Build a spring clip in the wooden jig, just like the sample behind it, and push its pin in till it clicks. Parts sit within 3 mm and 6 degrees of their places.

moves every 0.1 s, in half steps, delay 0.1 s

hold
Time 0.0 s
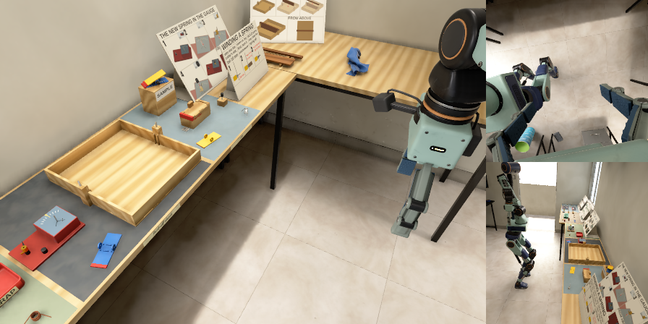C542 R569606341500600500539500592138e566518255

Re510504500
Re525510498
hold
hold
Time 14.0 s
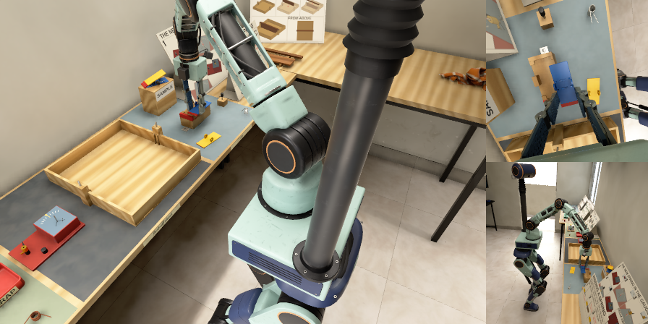C542 R458658500502600500588498452039e478545426

R485512532502500488500
R484512524
R485508516502500498500
R487508508
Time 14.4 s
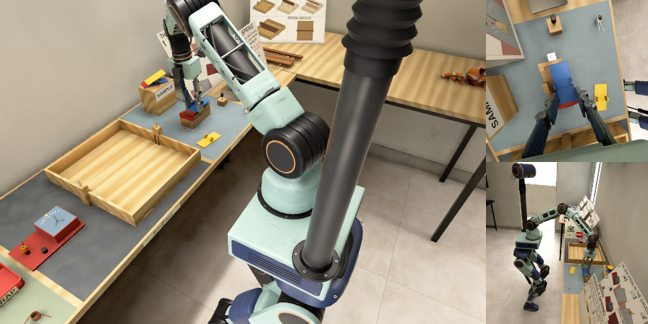C542 R455661507510599501587491452039e474554430

R491508503
R496508501
R498504502
R498502500
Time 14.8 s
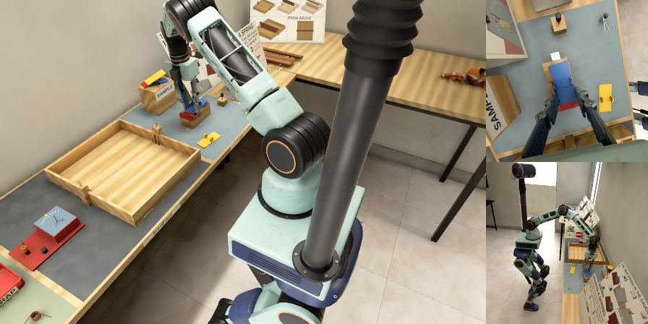C542 R453662508511599502587491452039e472557431

R496500499
R492500497
R494502497499500506500
R498504500498498510500
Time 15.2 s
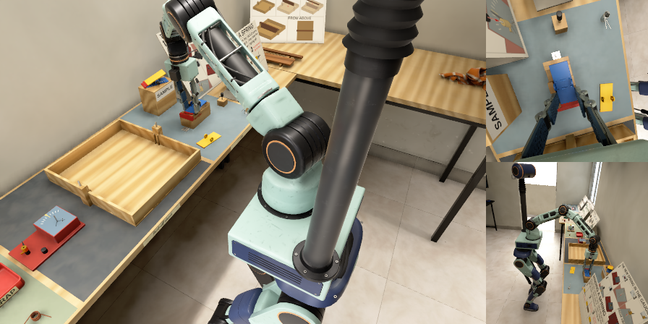C542 R452663508511599502587491452039e472557431

R500504500498498512500
R500504500498500512500
R500504500499500508500
R502502498
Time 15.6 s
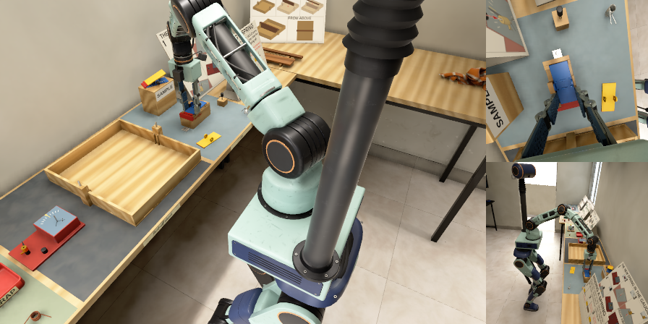C542 R453663508502600501588498452039e476555432

hold
hold
R500500500
hold
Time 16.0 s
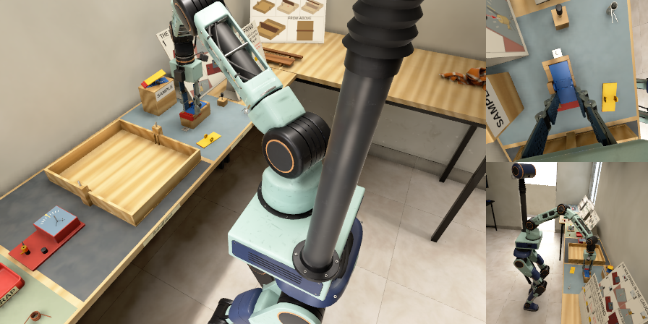C542 R453664508501600501588499452039e476554432

R500500500500500500513
hold
R500500500
hold
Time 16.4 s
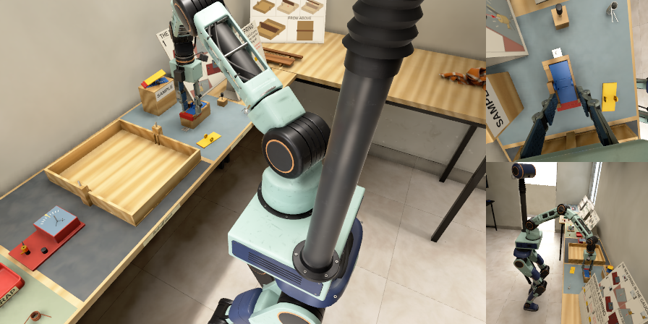C542 R453664508501600501588499452052e476554433

hold
hold
R500486500
R500470500
R502460500
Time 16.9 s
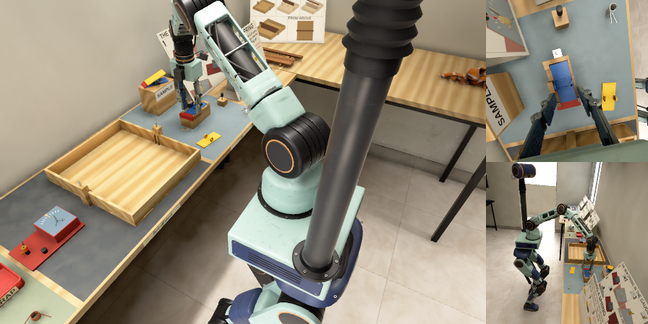C542 R453662508501600501588499452052e476554432

R508462501500504502500
R521476505503516507500
R537494508506530513474
R557500511507544521500
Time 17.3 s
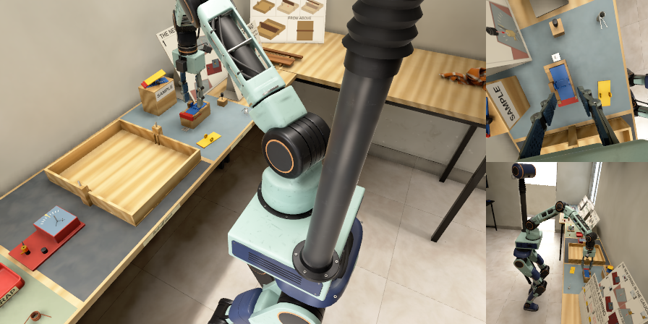C542 R456655508498600503583504445052e479549430

R575500515508558529500
R588502520505566535500
R590502520502568539500
R592502520498568542500
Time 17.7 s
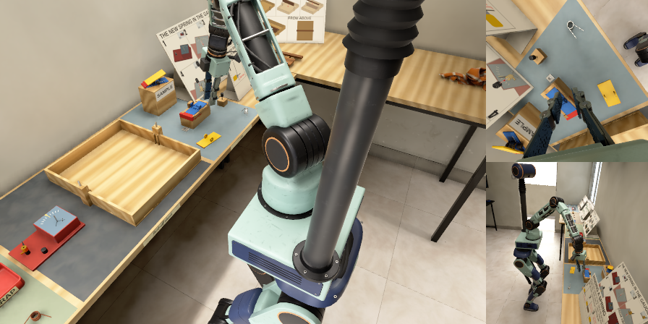C542 R473656512478597513548522415026e491540430

R592500520495566544500
R590502520491562545500e585496525
R590504520486560549500
R586504521485556548500
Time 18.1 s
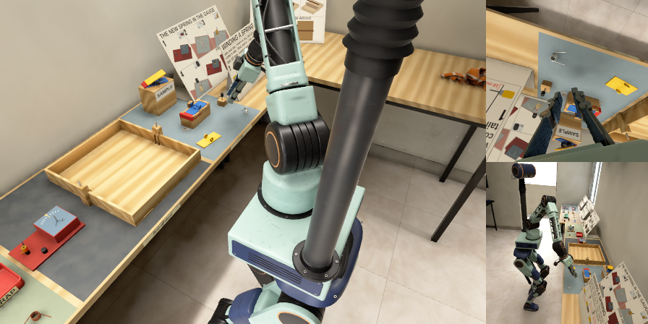C542 R493657516456586525492524403026e511536434

R580504518483550546500
R565512514484540538500
R547526511488528526500
R523550506494514515500
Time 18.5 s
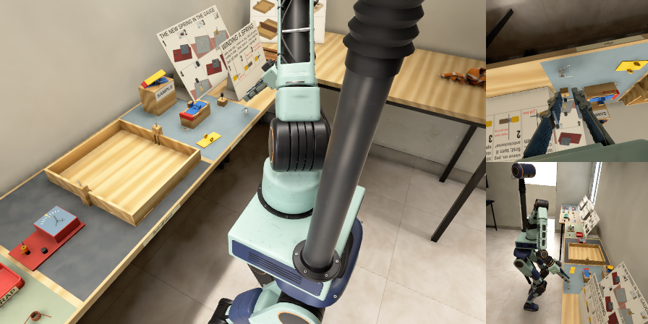C542 R509659519441573534455504411026e527541441

R510568503
R502562500500502502500
R500542500
R500520500
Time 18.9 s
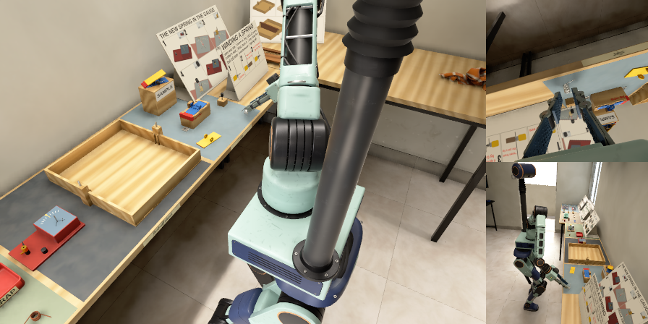C542 R511672520438571534451500413026e532550448

hold
hold
hold
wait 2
R500504498
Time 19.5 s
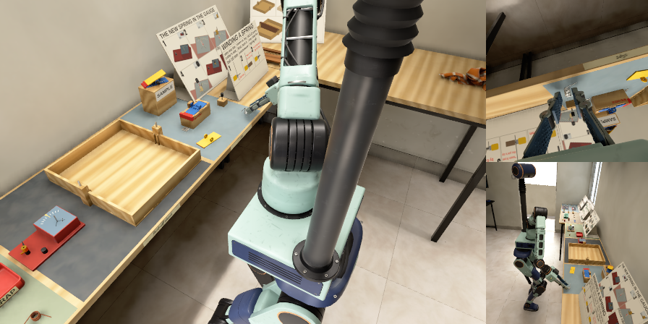C542 R511673520439571535451500413026e533552450

R500506498
R498510500
R498510500500502498500
R500510500
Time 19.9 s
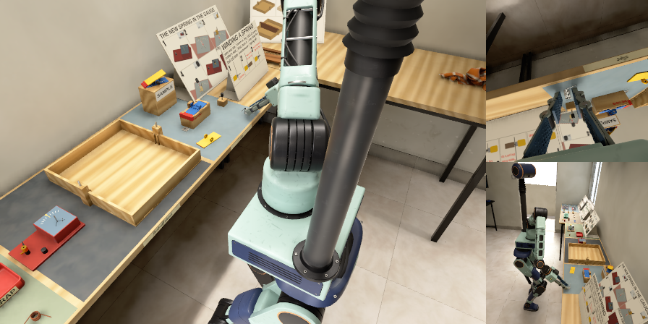C542 R511675520439571535451500413026e533552450

R500508500
R500508500
R500506500
R500506498
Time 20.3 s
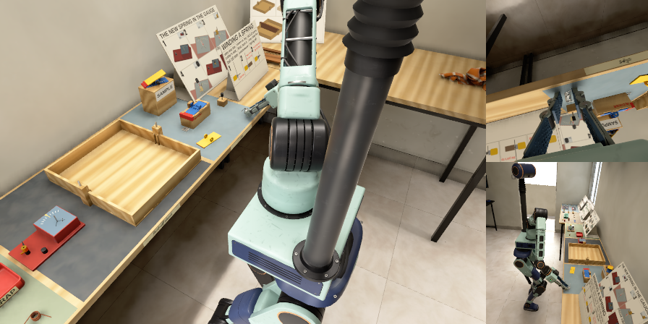C542 R511676520440572535450501413026e533553451

R500506500
R500508500
R500500500
hold
hold
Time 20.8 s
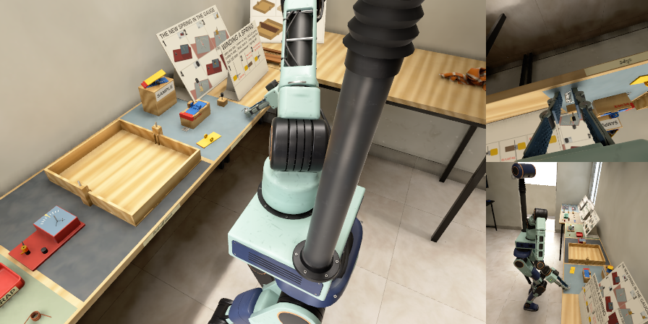C542 R511677520440571535450501413026e533553451

hold
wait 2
R496498499500502500500
R494496501500504500500
R491496505
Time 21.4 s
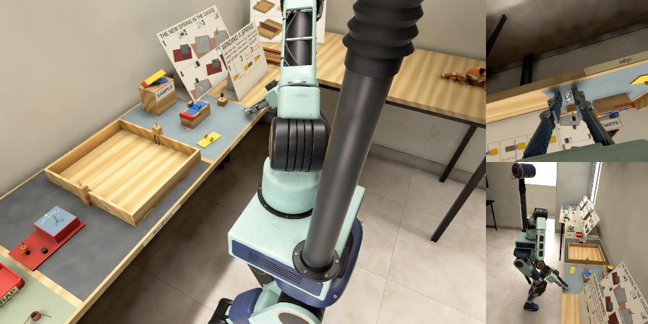C542 R510676519440572536449501414026e533553451

R491496507500502500500
R491498505
R493500503
hold
